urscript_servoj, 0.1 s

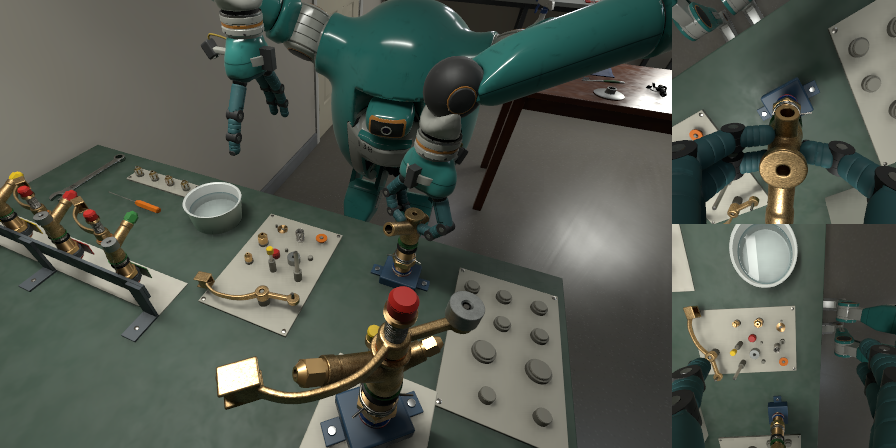R joints 148 73 -99 113 -56 87 64, 418 -163 248, -1 0 -100, -100 -1 1, 126, tips 0 -75 146, 12 74 147, -12 74 147. L joints 144 66 -113 115 -63 66 124, 444 138 140, 1 -5 -100, 52 85 -4, 19, tips 0 20 129, 12 -15 131, -12 -17 132. Torso joints 411. Base. Camera 881 174 537, -67 -27 -69, -39 92 2
servoj([2.5757, 1.2786, -1.7323, 1.9661, -0.9841, 1.5210, 1.1189]) # right
rq_move(0) # right
set_thumb([0.000, -0.075, 0.146]) # right
set_index([0.012, 0.074, 0.147]) # right
set_middle([-0.012, 0.074, 0.147]) # right
servoj([2.5085, 1.1568, -1.9738, 2.0083, -1.1074, 1.1538, 2.1655]) # left
rq_move(216) # left
set_thumb([0.000, 0.020, 0.129]) # left
set_index([0.012, -0.015, 0.131]) # left
set_middle([-0.012, -0.017, 0.132]) # left
set_torso([0.411])
set_base([0.000, 0.000, 0.0000])

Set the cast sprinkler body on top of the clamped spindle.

servoj([2.5775, 1.2790, -1.7314, 1.9659, -0.9834, 1.5224, 1.1193]) # right
servoj([2.4612, 1.1638, -1.9144, 1.9900, -1.1086, 1.2016, 1.6998]) # left
rq_move(246) # left
set_thumb([0.000, 0.007, 0.122]) # left
set_index([0.012, -0.002, 0.123]) # left
set_middle([-0.012, -0.001, 0.122]) # left
